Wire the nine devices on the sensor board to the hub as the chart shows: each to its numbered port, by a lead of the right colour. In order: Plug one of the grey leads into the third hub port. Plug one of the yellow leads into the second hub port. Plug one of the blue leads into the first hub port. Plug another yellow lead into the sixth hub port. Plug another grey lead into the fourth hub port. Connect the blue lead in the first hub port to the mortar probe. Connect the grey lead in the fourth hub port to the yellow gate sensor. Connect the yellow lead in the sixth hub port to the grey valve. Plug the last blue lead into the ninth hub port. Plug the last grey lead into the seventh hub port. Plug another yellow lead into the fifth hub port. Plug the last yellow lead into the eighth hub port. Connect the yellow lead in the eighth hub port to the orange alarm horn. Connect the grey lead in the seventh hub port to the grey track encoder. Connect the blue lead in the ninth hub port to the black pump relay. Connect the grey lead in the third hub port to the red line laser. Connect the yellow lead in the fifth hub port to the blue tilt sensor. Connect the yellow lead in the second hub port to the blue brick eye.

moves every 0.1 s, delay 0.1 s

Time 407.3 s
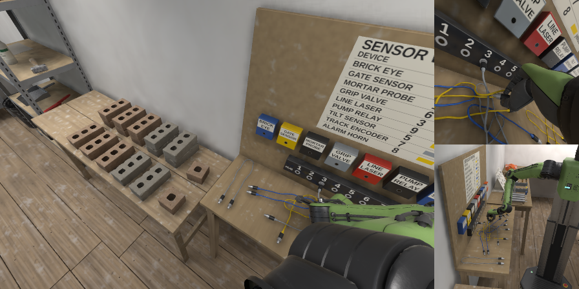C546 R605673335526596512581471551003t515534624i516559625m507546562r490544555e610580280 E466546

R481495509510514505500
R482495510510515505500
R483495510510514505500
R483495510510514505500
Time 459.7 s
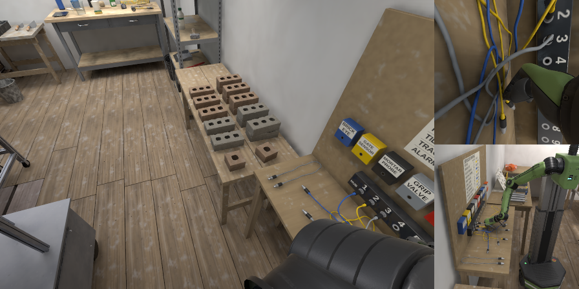C546 R646696297552571453569498573000t515547624i516556626m506545563r490543556e605599262 E466546

hold
hold
hold
hold
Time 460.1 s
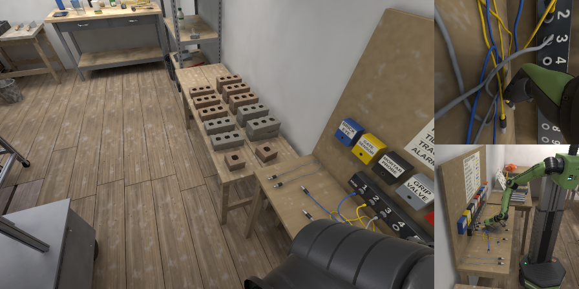C546 R646696297552571453569498573000t515547624i516556626m506545563r490543556e605599262 E466546

hold
hold
hold
hold
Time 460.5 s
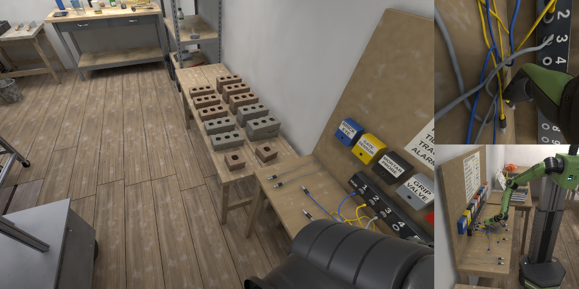C546 R646696297552571453569498573000t515547624i516556626m506545563r490543556e605599262 E466546

hold
hold
hold
hold
